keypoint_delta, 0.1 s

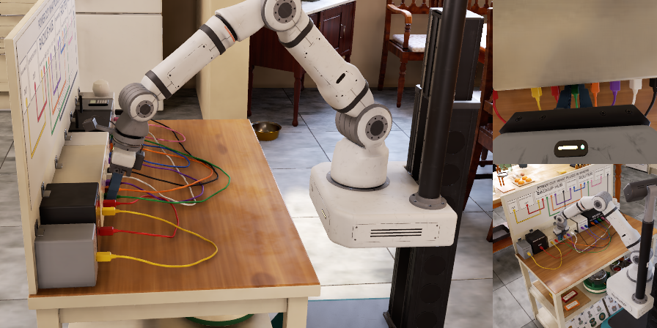R -281 660 1438, -29 96 -4, -13 0 99, 14. Base. Camera 1471, 1 37 93, 100 -3 0

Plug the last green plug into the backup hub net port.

R502499499503501487499500517 B500500500
